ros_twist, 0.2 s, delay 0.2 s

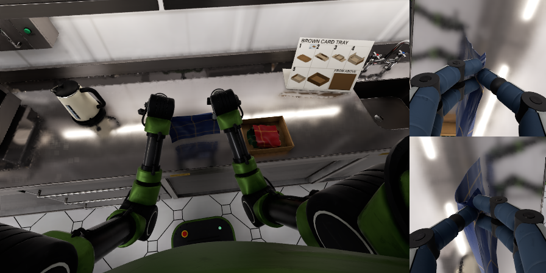R 568 -130 253, 16 1 -99, -98 12 -15, 0, tips 0 -9 145, 12 4 146, -12 4 146. L 571 95 260, 15 6 -99, 98 14 16, 0, tips 0 8 145, 12 -4 146, -12 -4 147. Base. Camera 99 -10 928, 48 -7 -88, -15 -99 0

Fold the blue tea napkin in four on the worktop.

right_twist: {linear: {x: -0.087, y: 0.003, z: -0.013}, angular: {x: 0.03, y: 0.02, z: 0.00}}
right_gripper: {position: 0.000}
right_thumb: {thumb_x: 0.000, thumb_y: 0.000, thumb_z: 0.000}
right_index: {index_x: 0.000, index_y: 0.000, index_z: 0.000}
right_middle: {middle_x: 0.000, middle_y: 0.000, middle_z: 0.000}
left_twist: {linear: {x: -0.087, y: -0.002, z: -0.008}, angular: {x: 0.01, y: 0.01, z: 0.02}}
left_gripper: {position: 0.000}
left_thumb: {thumb_x: 0.000, thumb_y: 0.000, thumb_z: 0.000}
left_index: {index_x: 0.000, index_y: 0.000, index_z: 0.000}
left_middle: {middle_x: 0.000, middle_y: 0.000, middle_z: 0.000}
cmd_vel: {linear: {x: 0.000, y: 0.000}, angular: {z: 0.00}}
